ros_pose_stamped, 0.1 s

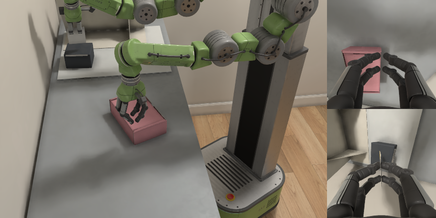R 562 -524 212, -14 -36 -92, 39 84 -39, 0, tips 18 -7 145, 18 4 144, -18 5 144, -18 -6 145. L 623 32 134, 2 -1 -100, 100 -9 3, 5, tips 18 11 146, 18 -10 147, -18 -10 146, -18 10 146. Base. Camera 1112 910 987, -45 -63 -63, -82 58 0
right_pose: {position: {x: 0.5617, y: -0.5245, z: 0.2115}, orientation: {x: -0.209, y: -0.958, z: 0.197, w: 0.030}}
right_gripper: {position: 0.0000}
right_thumb: {thumb_x: 0.0184, thumb_y: -0.0066, thumb_z: 0.1448}
right_index: {index_x: 0.0184, index_y: 0.0042, index_z: 0.1441}
right_middle: {middle_x: -0.0184, middle_y: 0.0050, middle_z: 0.1436}
right_ring: {ring_x: -0.0184, ring_y: -0.0058, ring_z: 0.1449}
left_pose: {position: {x: 0.6230, y: 0.0324, z: 0.1343}, orientation: {x: 0.738, y: 0.674, z: 0.007, w: 0.011}}
left_gripper: {position: 0.0048}
left_thumb: {thumb_x: 0.0184, thumb_y: 0.0107, thumb_z: 0.1463}
left_index: {index_x: 0.0184, index_y: -0.0101, index_z: 0.1467}
left_middle: {middle_x: -0.0184, middle_y: -0.0102, middle_z: 0.1463}
left_ring: {ring_x: -0.0184, ring_y: 0.0099, ring_z: 0.1463}
base: {forward: 0.0000, left: 0.0000, turn_left: 0.000}

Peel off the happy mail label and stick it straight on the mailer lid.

right_pose: {position: {x: 0.5574, y: -0.4646, z: 0.2084}, orientation: {x: -0.093, y: -0.972, z: 0.216, w: -0.006}}
right_thumb: {thumb_x: 0.0183, thumb_y: 0.0104, thumb_z: 0.1347}
right_index: {index_x: 0.0184, index_y: -0.0178, index_z: 0.1311}
right_middle: {middle_x: -0.0184, middle_y: -0.0160, middle_z: 0.1316}
right_ring: {ring_x: -0.0184, ring_y: 0.0192, ring_z: 0.1299}
left_pose: {position: {x: 0.6227, y: 0.0330, z: 0.1347}, orientation: {x: 0.738, y: 0.674, z: 0.007, w: 0.011}}
left_thumb: {thumb_x: 0.0184, thumb_y: 0.0109, thumb_z: 0.1464}
left_index: {index_x: 0.0184, index_y: -0.0101, index_z: 0.1465}
left_middle: {middle_x: -0.0184, middle_y: -0.0099, middle_z: 0.1467}
left_ring: {ring_x: -0.0184, ring_y: 0.0103, ring_z: 0.1464}
